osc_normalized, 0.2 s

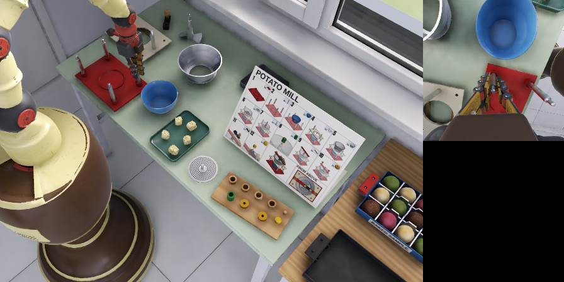R 489 -111 92, 0 0 -100, -99 15 0, 14. Base. Camera -400 -725 1254, 50 17 -85, 33 -94 0

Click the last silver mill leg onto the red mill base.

[0.000, 0.000, 0.000, 0.000, 0.004, -0.001, 0.62, 0.000, 0.000, 0.000]
